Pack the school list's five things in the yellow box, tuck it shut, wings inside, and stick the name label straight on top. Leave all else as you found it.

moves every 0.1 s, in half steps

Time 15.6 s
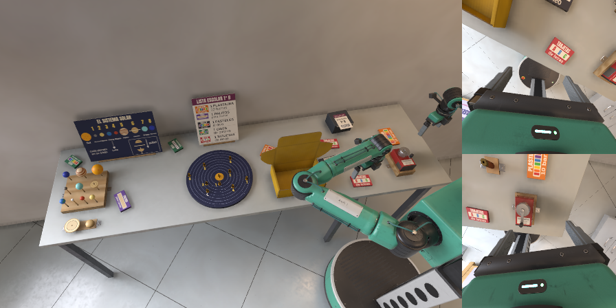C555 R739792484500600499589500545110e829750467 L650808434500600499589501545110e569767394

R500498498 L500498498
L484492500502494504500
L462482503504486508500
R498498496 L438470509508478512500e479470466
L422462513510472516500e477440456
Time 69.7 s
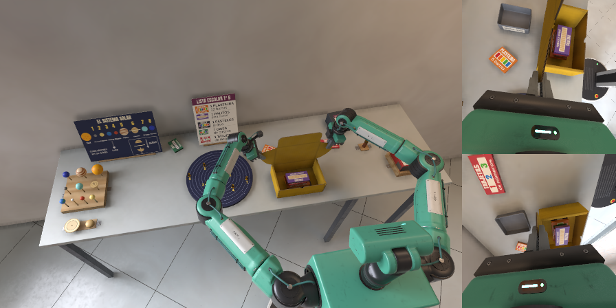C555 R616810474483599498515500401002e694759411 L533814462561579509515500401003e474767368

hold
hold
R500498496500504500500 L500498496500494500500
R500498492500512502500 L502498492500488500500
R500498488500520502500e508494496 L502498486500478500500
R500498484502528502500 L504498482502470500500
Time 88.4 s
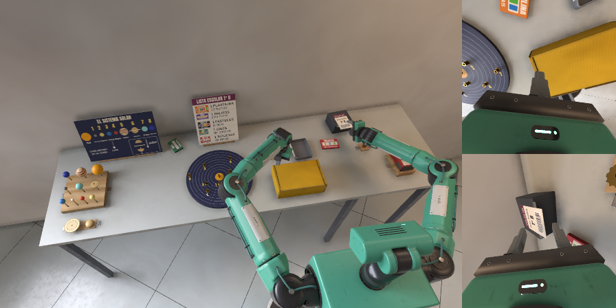C555 R661832527482558580512582444056e711766404 L551820457500600500593500463000e497750382

R492520526502500500500
R492518522
R494508514
hold
hold
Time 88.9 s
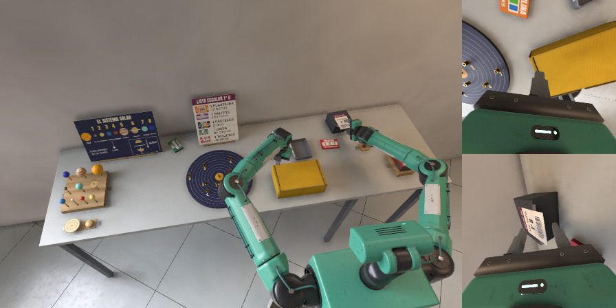C555 R659836532482557580513582444056e704769407 L551820456500600500593500463000e497749382

R500498494500500500460
R498498494500500500460
R498498496500500500460
R498498496500500500467
hold
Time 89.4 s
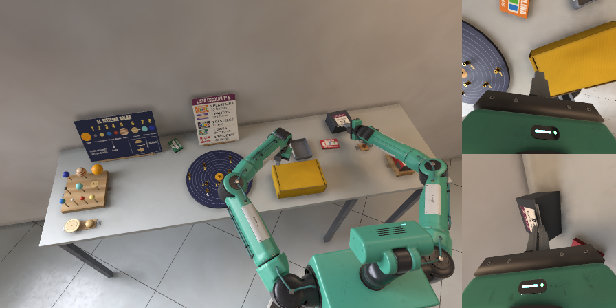C555 R659834532481556580512583445000e704769407 L551819456500600500593500463000e497749382

hold
R500510490
R500492490
R500468490
R498436490
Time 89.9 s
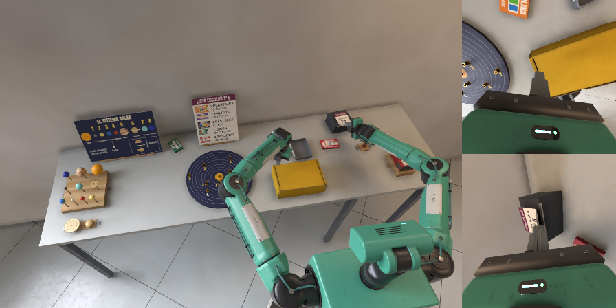C555 R660830532482557580513582444000e705767407 L551820457500600500593500463000e497750382

R496414490
R490400486
R482398478e510448490 L498498498
R459430453500502500500
R435464427
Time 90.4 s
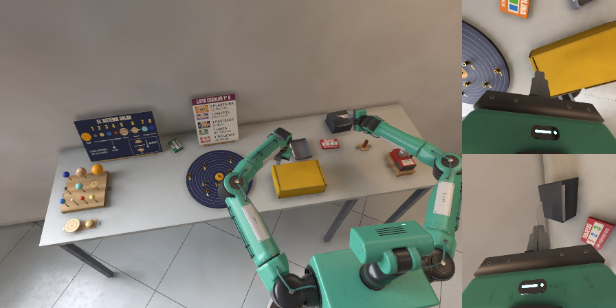C555 R654809525482557580512582444000e710754403 L551820456500600500593500463000e497749382

R421490413500502500500
R419492413500502500500
R419496411500502500500
R421498413500502500500e492494504
R419498411500502500500e484492508
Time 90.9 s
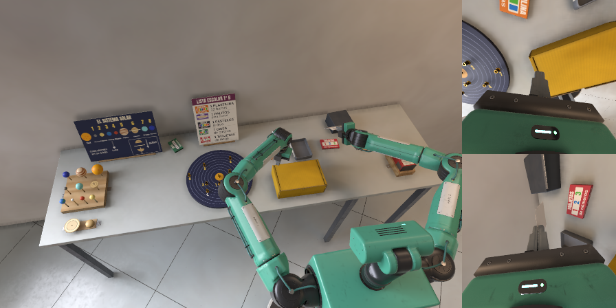C555 R634808502484557580511582444000e713752401 L551820456500600500593500463000e497749382

R419496413500502500500e476492512
R419496411500502500500
R417496411500502500500
R419496413
R421496413500502500500e452494521
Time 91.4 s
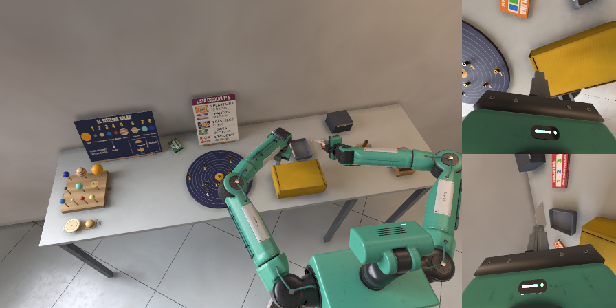C555 R613808480485557581510582444000e707750404 L551820456500600500593500463000e497749382

R421496411e442494523
R421498413500502500500e438492523
R419498411
R421496413500502500500
R421496411
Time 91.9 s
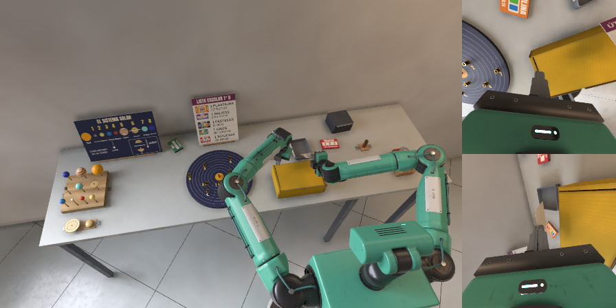C555 R593807457487557581509582444000e691748410 L551820456500600500593500463000e497749382

R425498417498502500500e416496517
R437498429498502500500
R453496447500502500500
R476498470
hold
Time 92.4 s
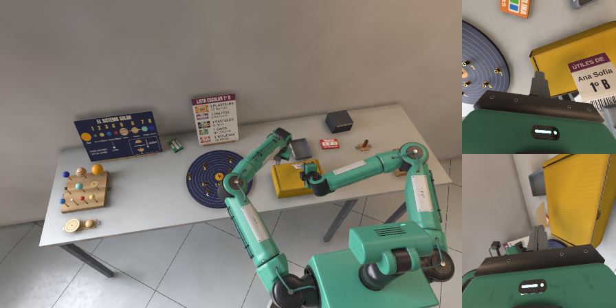C555 R580807443488558581508582443000e675747413 L551820456500600500593500463000e497749382

R502498498
hold
hold
R500498498
hold
R502500500
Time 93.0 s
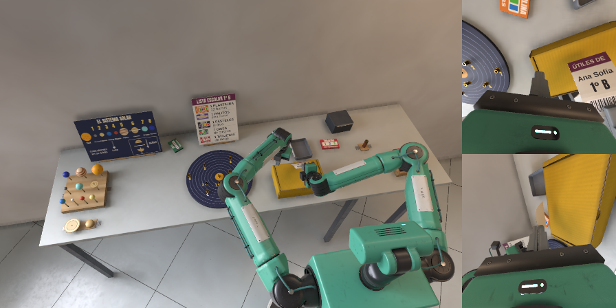C555 R580807443488558581508582443000e675747413 L551820456500600500593500463000e497749382

hold
hold
hold
R502522492 L520508500
R506550488 L542518503
R508574486 L564530505
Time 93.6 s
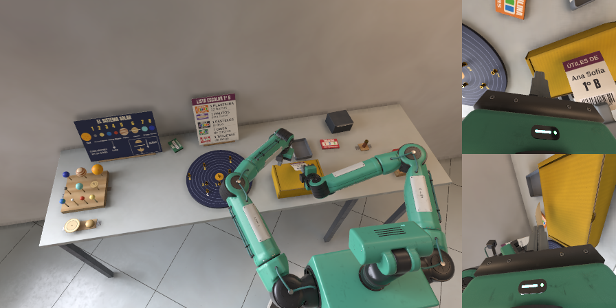C555 R581812442488558581508582443000e674751413 L555822457500600500593500463000e500751384

R508578486502502500500 L574534509500500502500
R506570486 L578538507e570526531
R506552488 L572534507e566522525
R502542490 L560528503e554522519
R500532490 L542522503e540520513
